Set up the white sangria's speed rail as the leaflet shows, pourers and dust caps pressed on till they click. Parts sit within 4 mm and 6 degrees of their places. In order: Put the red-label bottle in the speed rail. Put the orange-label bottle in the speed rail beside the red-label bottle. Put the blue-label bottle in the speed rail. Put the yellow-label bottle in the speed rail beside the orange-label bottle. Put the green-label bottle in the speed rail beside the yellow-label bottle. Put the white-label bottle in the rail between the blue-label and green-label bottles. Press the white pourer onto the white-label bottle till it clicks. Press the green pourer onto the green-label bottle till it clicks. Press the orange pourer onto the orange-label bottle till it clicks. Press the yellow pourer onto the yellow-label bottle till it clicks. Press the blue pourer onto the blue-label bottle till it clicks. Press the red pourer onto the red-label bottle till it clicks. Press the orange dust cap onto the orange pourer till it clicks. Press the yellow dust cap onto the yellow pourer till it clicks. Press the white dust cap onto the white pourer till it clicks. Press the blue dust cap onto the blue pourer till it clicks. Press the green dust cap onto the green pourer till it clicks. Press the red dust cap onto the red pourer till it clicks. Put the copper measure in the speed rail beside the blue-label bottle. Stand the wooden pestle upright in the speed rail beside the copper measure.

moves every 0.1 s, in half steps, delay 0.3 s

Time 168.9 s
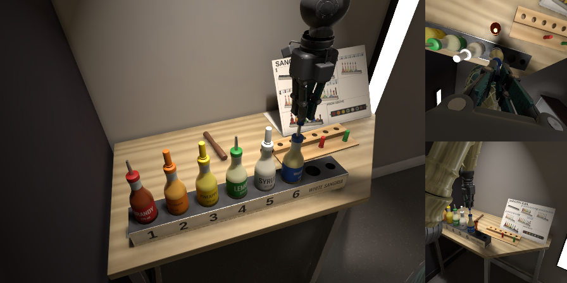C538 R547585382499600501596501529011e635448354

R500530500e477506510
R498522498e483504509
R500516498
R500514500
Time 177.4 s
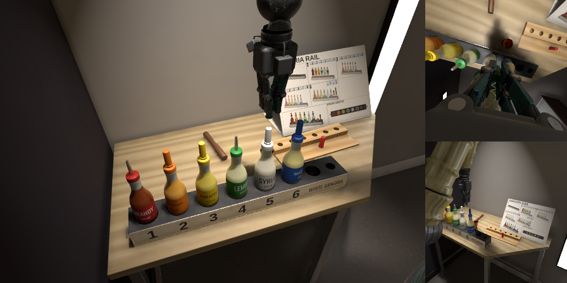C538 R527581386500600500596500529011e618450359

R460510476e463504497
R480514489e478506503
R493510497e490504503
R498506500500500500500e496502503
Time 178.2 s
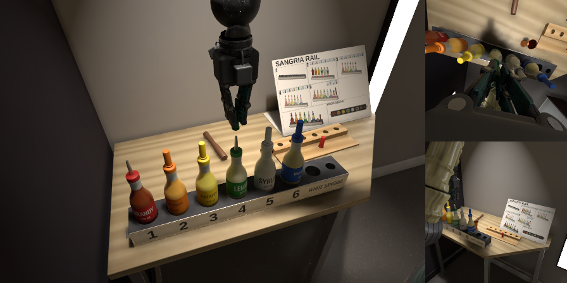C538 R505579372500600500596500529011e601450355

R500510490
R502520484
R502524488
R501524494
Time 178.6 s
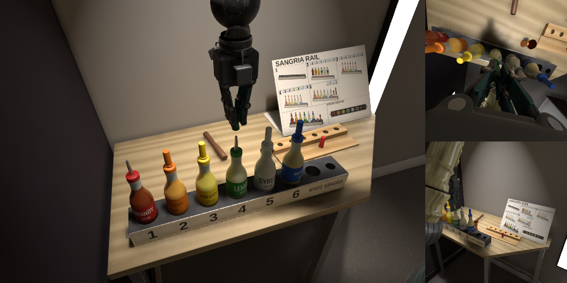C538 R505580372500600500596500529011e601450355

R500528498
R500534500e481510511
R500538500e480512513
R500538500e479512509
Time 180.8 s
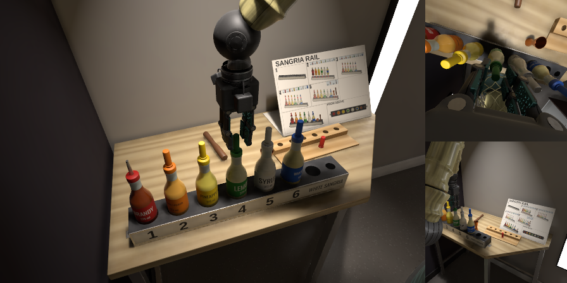C538 R505593370500600500596500529034e593452357

R541432532
R564464549
R576502559
R578526561e561516531
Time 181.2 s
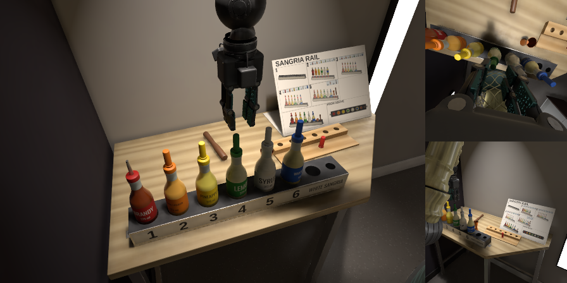C538 R508577371500600500596500529034e604448354

R575544555
R573552554
R568556550e533522531
R566560551e532526536
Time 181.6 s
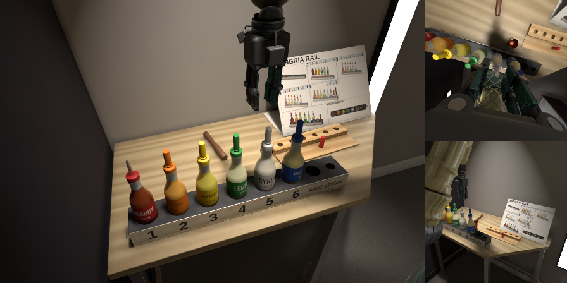C538 R523575384499600500596501529034e620449358

R567562553
R568564550
R566562549e527528532
R564562549
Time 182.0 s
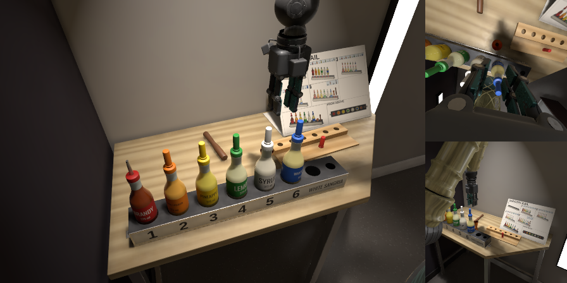C538 R539588395499600500596501529034e629455366

R566564551
R566562551e525534533
R566560549e529536532
R566562549e525538533
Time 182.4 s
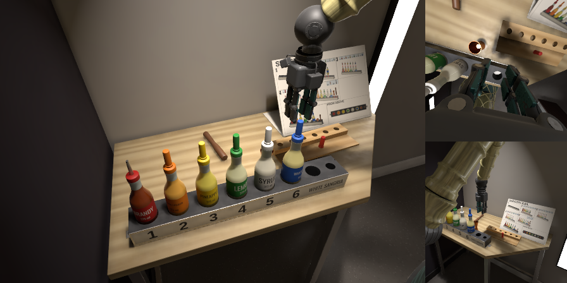C538 R554602407500600500596500529034e636461373

R566562551
R564562551
R562560547
R559556544e527542528
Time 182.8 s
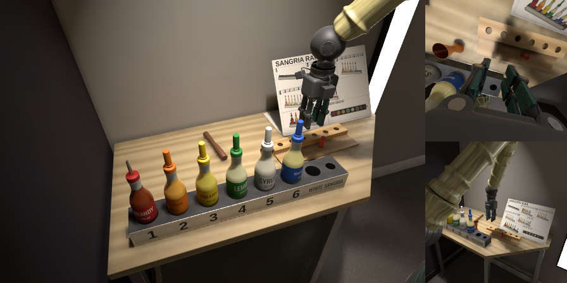C538 R567614416500600500596500529034e643469381

R546542536
R530528524
R514516512
R505508503
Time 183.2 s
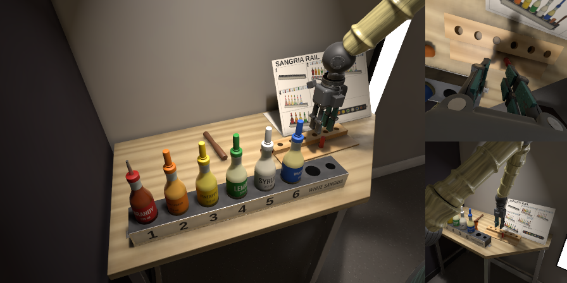C538 R583630429500600500596500529034e649479388

hold
R502500500
hold
hold
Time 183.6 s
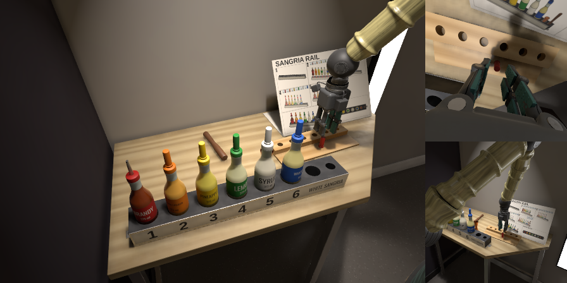C538 R588634432500600500596500529034e651482390

hold
R500524500
R502550502500500500490
R502556502e480532529
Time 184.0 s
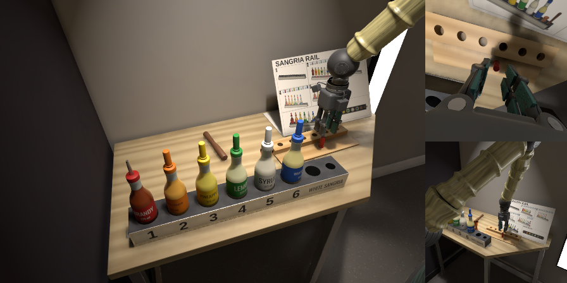C538 R588634432500600500596500529034e650482390

R500544502e485528524
R500524500500500500500e488514512
R500506498
hold
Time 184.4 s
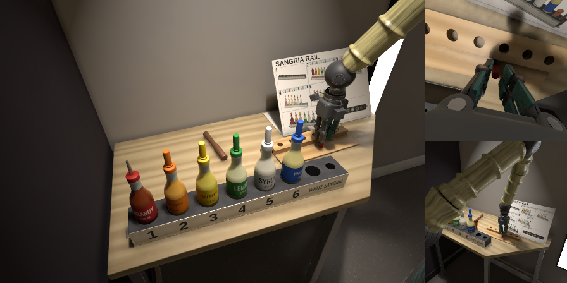C538 R588644433500600500596500529024e647486394

R500498498500500500476
hold
hold
hold
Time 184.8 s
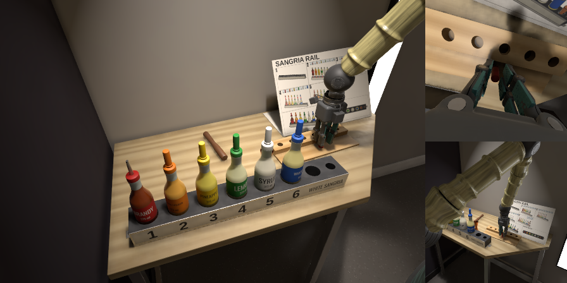C538 R588646433500600500596500529020e645488396

hold
hold
R498472498
R493444495
R473426484e513460468
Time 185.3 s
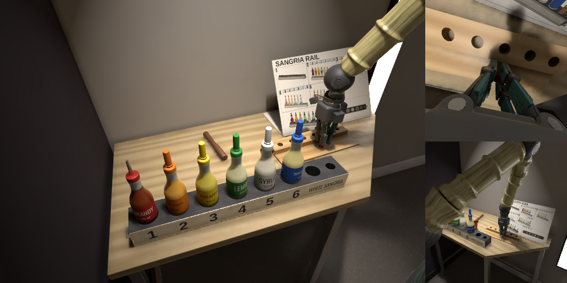C538 R588646432500600500596500529010e645488396

R451420473e499456468
R436424465e483454468
R430432462e473460472
R425438459e466464475
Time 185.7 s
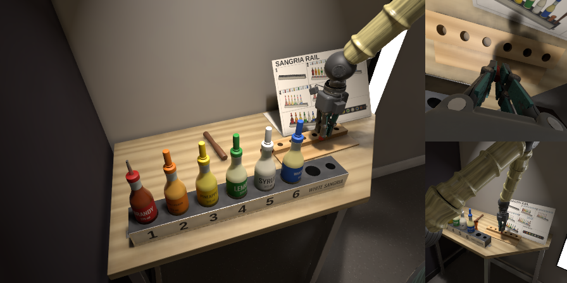C538 R586636431500600500596500529010e648482391

R421442457e462466475
R417448456e456470478
R416454454e453474481
R416458454e449476481
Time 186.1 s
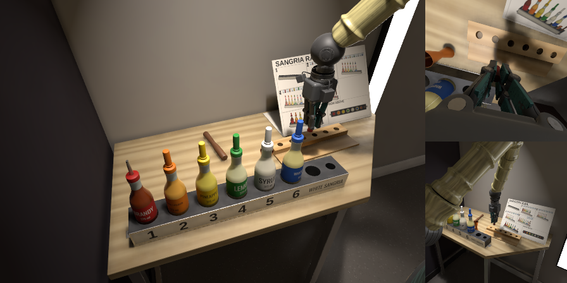C538 R569619422501600500596499529010e641472384

R414460454e449478481
R412462453e447480482
R414462452e447482482
R414464452e447484482
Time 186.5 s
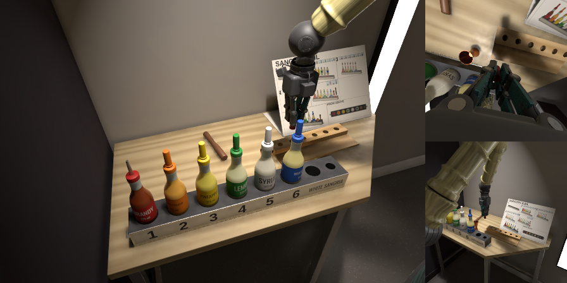C538 R552610413501600500596499529010e630466379

R412466453e445486482
R412466453e442488480
R412466453e442490478
R412468453e442492478
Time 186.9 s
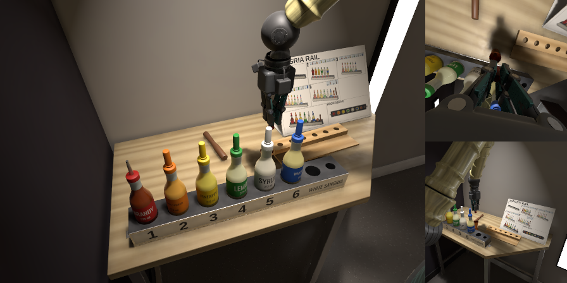C538 R533601402501600500596499529010e617461374

R412468453e442494478
R412468453e442496478
R410468453e442496476
R410468451e440498475
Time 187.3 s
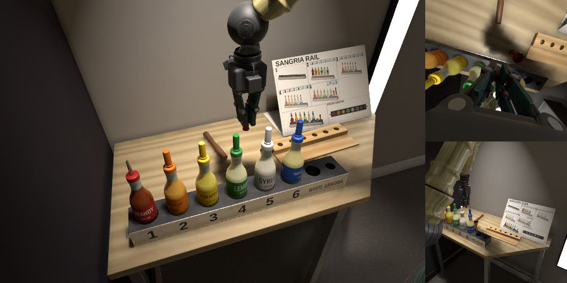C538 R513594392501600500596499529010e603458369

R410470451e440502475
R412472453e440504475
R412474453e439506473
R410474451e437508473
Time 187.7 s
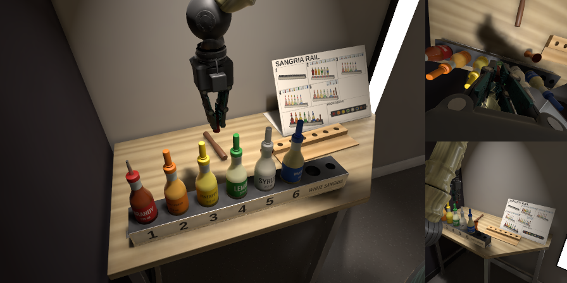C538 R491586380501600500596499529010e589457363

R410474451e437510471
R410478451e435514471
R410482451e435518471
R410488451e433520470
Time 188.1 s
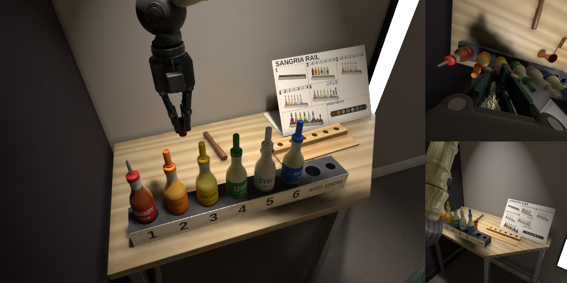C538 R473580370501600500596500529010e575459357

R416496454e435524471
R438508467e449522481
R463516479e466518491
R485516492e483510496
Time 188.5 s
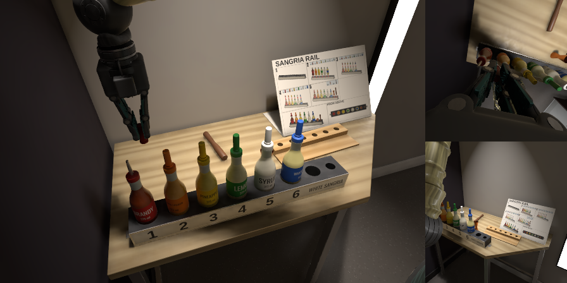C538 R453576359501600499596500529010e560463350

R496512499e494506501
Re498502502
hold
R500500500
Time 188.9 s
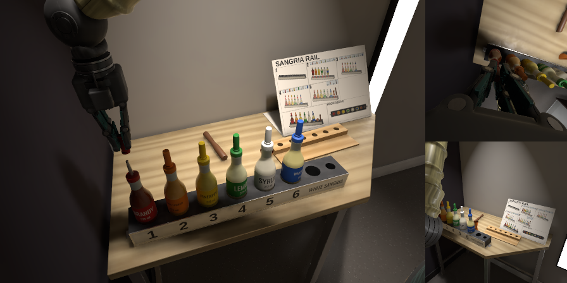C538 R443579354500600499596500529010e551467347

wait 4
R502500500
hold
hold
hold
R502508490502500500500
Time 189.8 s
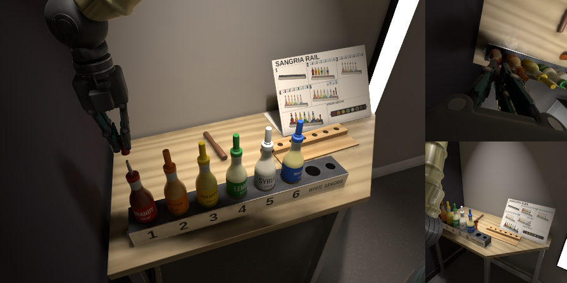C538 R443580354500600499596500529010e551467347

R503518481
R502522484
R501522494
R500528502
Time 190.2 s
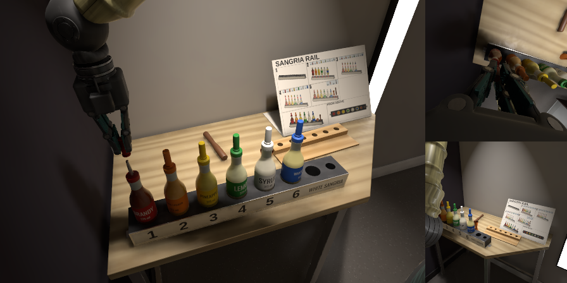C538 R443580353500600500596500529010e551467347

R500536502e489514510
R500538498e489516510
R500536498
R502530500
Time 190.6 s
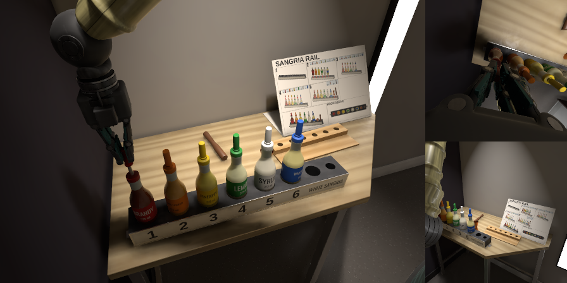C538 R444587351500600500596500529010e548468346

R502522500
R502514500
R502512500500500500500
R500508500
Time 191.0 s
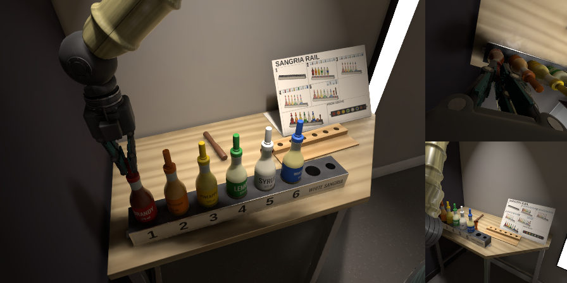C538 R444594351500600500596500529010e546471347

R500504500
R500502500
R502500500
R502498500
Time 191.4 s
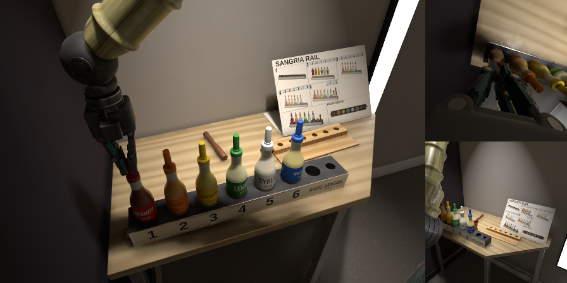C538 R444594351500600500596500529010e546471347

hold
hold
R500498500502500500522
R500496500
hold
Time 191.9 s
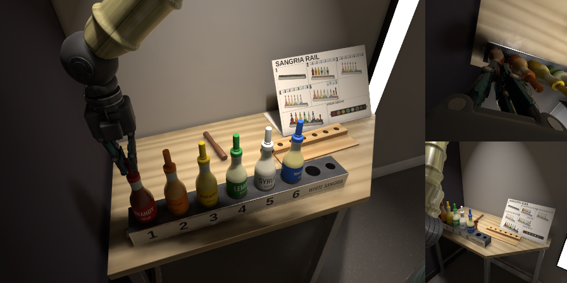C538 R444594351500600500596500529010e546471347

R500492500500500500500
R500470500
R504446501
R520432513500496500500e542474510
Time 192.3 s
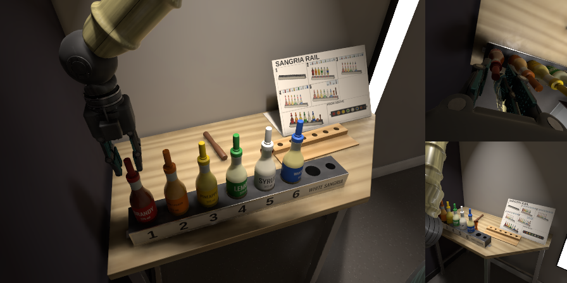C538 R444593351500600501596500529032e546470347

R539432531500492500500e558472524
R560460552500490500500e566476537
R574492562500486498506
R577516565498484498500
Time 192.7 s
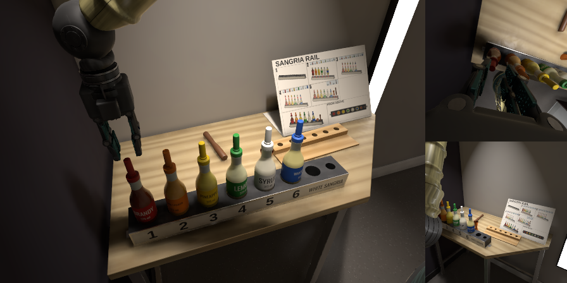C538 R445583352500600501595500530032e551466347

R576528563500486500500
R576534563500486500500e556506550
R574536562500486498504e555512554
R574542562500486498500e550514549
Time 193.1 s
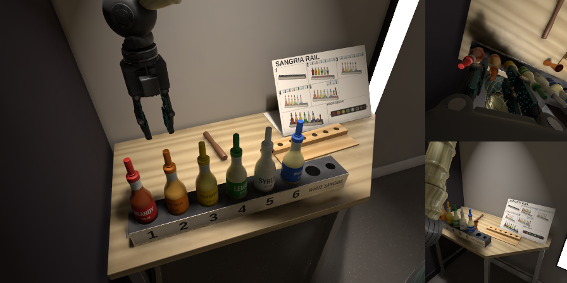C538 R460579365499600500592500540038e566463356

R572544560500486498500e551514545
R573544558500486500500e551516543
R573544558502486500505e551516543
R575544557502488498500e551518541
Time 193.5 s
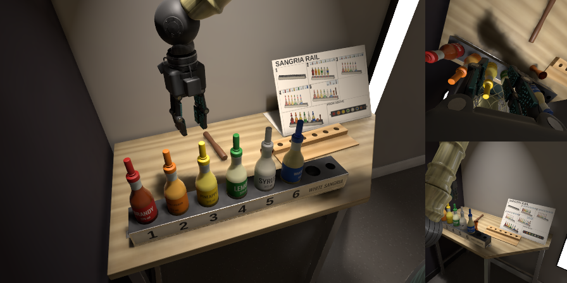C538 R479589381500600500586501551042e579464367

R575544553500488498500e552520539
R578548549500488500500e552520535
R580548547500490500508e551518533
R581550538500490500500e551518529
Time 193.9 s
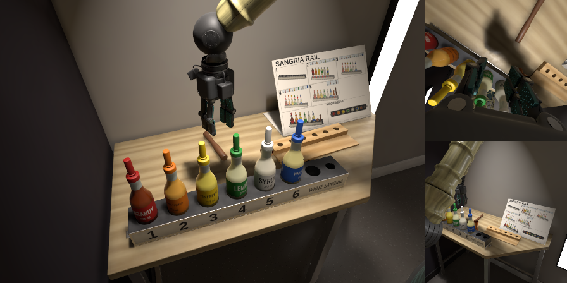C538 R496599394500600500581500559047e591469377

R581552528502492500509e548516523
R581554512502496498500e541510516
R576550497
R557540491
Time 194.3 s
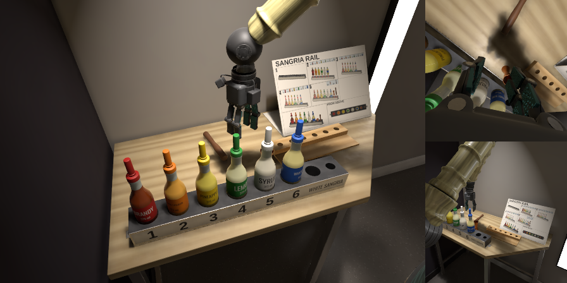C538 R514611404499600499575501566059e603473385

R537526492
R522516497
R512510498
hold
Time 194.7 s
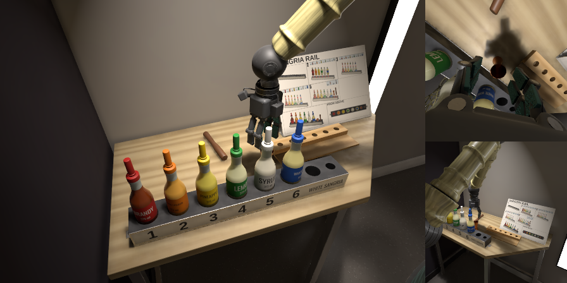C538 R529621404500600500575500567065e610475388

hold
hold
R500500500
hold
hold
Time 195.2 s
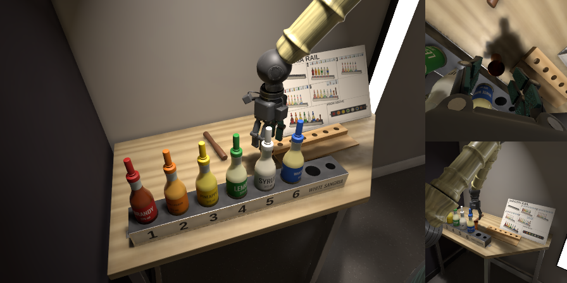C538 R531622403500600500575500567065e611475388

hold
R502522500
R504546499500500500492e478522517
R502554500
R500544500
R500524498
